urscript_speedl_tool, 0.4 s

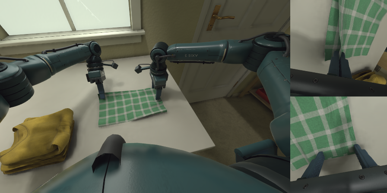R 55 409 397, 0 100 1, -18 -1 98, 72. L -204 399 357, 12 85 -52, 19 -53 -82, 2. Base. Head -14 48. Camera 1224, 0 75 66, 100 0 0

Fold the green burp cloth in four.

speedl(in_tool([0.000, 0.000, 0.000, 0.00, 0.00, 0.00]), a=5) # right
rq_move(88) # right
speedl(in_tool([0.000, 0.000, 0.000, 0.00, 0.00, 0.00]), a=5) # left
rq_move(218) # left
set_base([0.000, 0.000, 0.000])
set_head([0.00, 0.00])
